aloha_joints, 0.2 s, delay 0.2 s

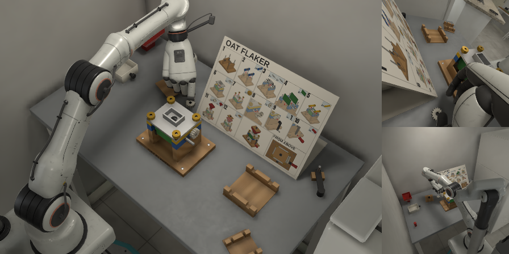R joints -11 42 58 -64 127 108, 693 29 941, 21 1 -98, -74 -65 -16, 25, tips 24 34 155, 24 99 157, 9 62 105, -14 57 94, -31 55 84. Torso joints 418. Base. Camera -110 -724 2101, 45 43 -78, 67 -74 -2
[-0.191, 0.729, 1.007, -1.120, 2.211, 1.879, 0.19, 0.024, 0.034, 0.155, 0.024, 0.099, 0.157, 0.009, 0.062, 0.105, -0.014, 0.057, 0.094, -0.031, 0.055, 0.084, 0.418, 0.000, 0.000, 0.000]

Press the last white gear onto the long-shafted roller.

[-0.224, 0.964, 0.770, -1.381, 2.573, 1.747, 0.19, 0.024, 0.034, 0.155, 0.024, 0.100, 0.157, 0.009, 0.062, 0.105, -0.014, 0.058, 0.093, -0.030, 0.056, 0.084, 0.418, 0.000, 0.000, 0.000]
